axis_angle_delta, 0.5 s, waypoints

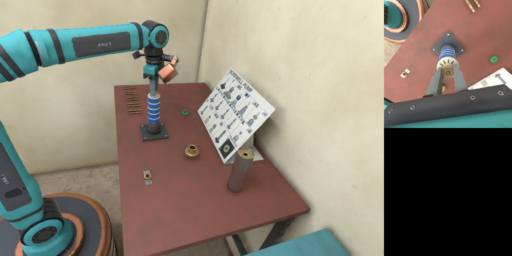R 473 333 219, 0 0 -100, 26 97 0, 22. Camera 559 -475 624, 9 81 -58, 99 -4 11

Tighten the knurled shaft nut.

position: -0.1 0.0 0.0; rotation: 0.00 0.00 -1.00 70.0; gripper: 1.6
